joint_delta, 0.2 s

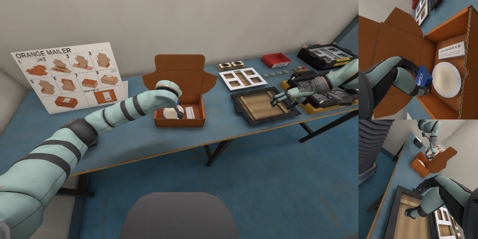R joints 85 82 -101 61 -46 86 51, 517 -447 136, 2 9 -100, 19 98 9, 54, tips 13 6 104, 18 73 105, 3 72 105. L joints 64 28 -52 101 53 -103 63, 563 31 113, 24 30 -92, -85 53 -5, 40, tips 12 -12 104, 18 -64 105, 3 -65 105. Torso joints 205. Base. Head 0 46. Camera 162 -2 554, 56 0 -83, 0 -100 0

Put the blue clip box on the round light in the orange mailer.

Rt500500500i500500500m500500500 L479495477466447564480485t501486498i500509498m500505499 B500500500
